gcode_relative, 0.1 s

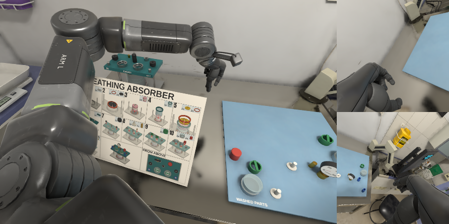R 365 -387 483, 0 0 -100, 100 0 0, 96, tips 15 -12 123, 21 106 124, 4 106 125, -13 107 122, -28 104 102. L 547 259 183, -1 0 -100, -100 4 1, 21, tips 15 -22 124, 15 -71 125, 6 -43 74, -10 -40 66, -22 -39 60. Base. Head 41 45. Camera 53 53 549, 53 47 -71, 66 -75 0

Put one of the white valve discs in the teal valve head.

T2 G91 G1 X-1.2 Y-22.7 Z-2.9 A0.2 B0.0 C-0.5 S20.9
